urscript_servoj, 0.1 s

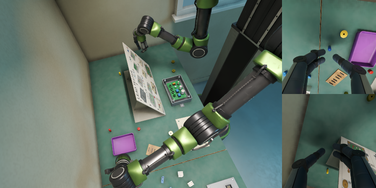R joints 32 -13 134 -23 -88 -149, 334 -428 132, 0 0 -100, -35 94 0, 18, tips 0 -18 146, 12 17 146, -12 17 146. L joints 9 41 52 39 -102 79, 683 244 76, 0 0 -100, -13 -99 0, 18, tips 0 18 145, 12 -17 147, -12 -17 146. Torso joints 621. Base. Camera 592 390 926, -12 -51 -85, -92 38 -9
servoj([0.5539, -0.2205, 2.3393, -0.4055, -1.5308, -2.5948]) # right
rq_move(219) # right
set_thumb([0.000, -0.018, 0.146]) # right
set_index([0.012, 0.017, 0.146]) # right
set_middle([-0.012, 0.017, 0.146]) # right
servoj([0.1510, 0.7100, 0.9035, 0.6832, -1.7811, 1.3760]) # left
rq_move(219) # left
set_thumb([0.000, 0.018, 0.145]) # left
set_index([0.012, -0.017, 0.147]) # left
set_middle([-0.012, -0.017, 0.146]) # left
set_torso([0.621])
set_base([0.000, 0.000, 0.0000])

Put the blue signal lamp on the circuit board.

servoj([0.5543, -0.2129, 2.3515, -0.4050, -1.5489, -2.6031]) # right
set_thumb([0.000, -0.017, 0.145]) # right
set_index([0.012, 0.018, 0.146]) # right
servoj([0.1509, 0.7088, 0.9203, 0.6855, -1.7931, 1.3865]) # left
rq_move(218) # left
set_thumb([0.000, 0.019, 0.146]) # left
set_index([0.012, -0.018, 0.147]) # left
set_torso([0.608])
set_base([0.000, 0.000, 0.0001])
